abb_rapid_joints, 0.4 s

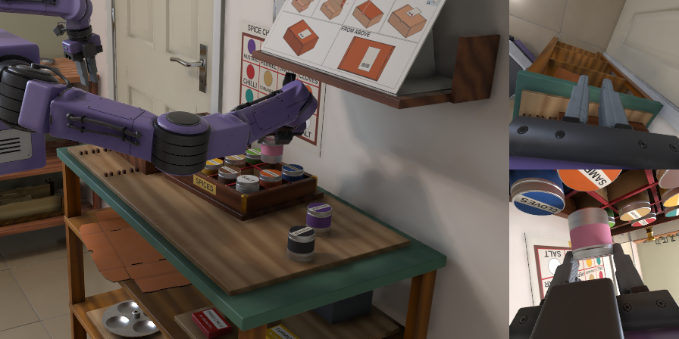R joints 73 60 108 82 -39 -65 141, 634 -244 987, 36 73 -59, -89 45 1, 49. L joints 155 74 28 113 -56 -95 -26, 479 395 1004, 19 7 -98, 98 8 20, 18. Torso joints 730. Base. Camera -349 -1414 1466, 59 73 -35, 79 -61 5
T_ROB_R: MoveAbsJ [72.9,60.0,108.1,81.7,-38.6,-64.9,141.4], vmax, fine, tool0;
T_ROB_R: g_MoveTo 49.2;
T_ROB_L: MoveAbsJ [155.2,73.7,28.2,112.7,-56.3,-94.5,-25.5], vmax, fine, tool0;
T_ROB_L: g_MoveTo 18.0;
Set_torso [729.5];
Set_base [0.0,0.0,0.0];

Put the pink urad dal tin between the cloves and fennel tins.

T_ROB_R: MoveAbsJ [73.4,54.7,106.2,77.3,-41.7,-61.0,141.4], vmax, fine, tool0;
T_ROB_R: g_MoveTo 40.2;
T_ROB_L: MoveAbsJ [155.2,73.7,28.2,112.8,-56.3,-94.5,-25.5], vmax, fine, tool0;
